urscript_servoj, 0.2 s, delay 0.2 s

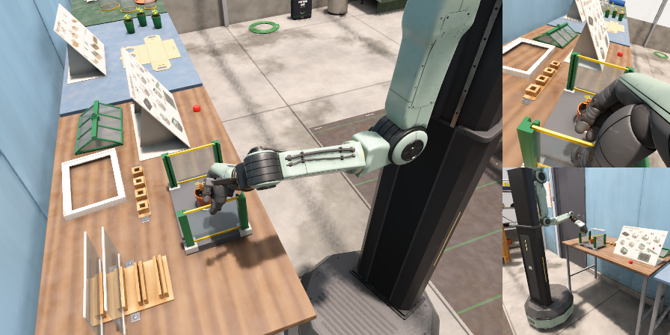R joints 16 -4 106 -41 -85 102, 469 -256 156, 36 -18 -92, -39 -92 3, 18, tips 19 38 149, 30 75 150, 8 75 150, -13 48 79. Torso joints 833. Base. Camera 743 343 857, -42 -61 -67, -79 61 -6
servoj([0.2755, -0.0701, 1.8585, -0.7162, -1.4878, 1.7757])
rq_move(215)
set_thumb([0.019, 0.038, 0.149])
set_index([0.030, 0.075, 0.150])
set_middle([0.008, 0.075, 0.150])
set_ring([-0.013, 0.048, 0.079])
set_torso([0.833])
set_base([0.000, 0.000, 0.0000])

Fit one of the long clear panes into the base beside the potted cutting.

servoj([0.3035, -0.0252, 1.9534, -0.6499, -1.5197, 1.5109])
set_base([0.000, 0.000, -0.0005])
